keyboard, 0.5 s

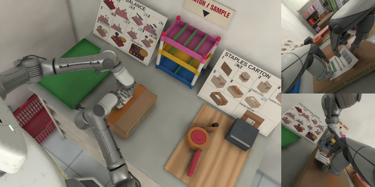R -55 1069 576, 29 89 35, 58 -46 68, 16, tips 15 26 133, 16 71 135, 7 46 76, -11 44 69. L -10 1083 638, 1 100 0, -79 1 61, 17, tips 15 -28 134, 16 -76 136, 7 -47 80, -11 -43 71. Base. Camera 2024, 6 86 51, 100 -6 0

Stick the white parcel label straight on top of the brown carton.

R> a4 r2 s5 z3 thumb 1 5 1 middle -1 1 2 ring 0 0 1 L> z12 thumb 0 1 0 index 0 3 0
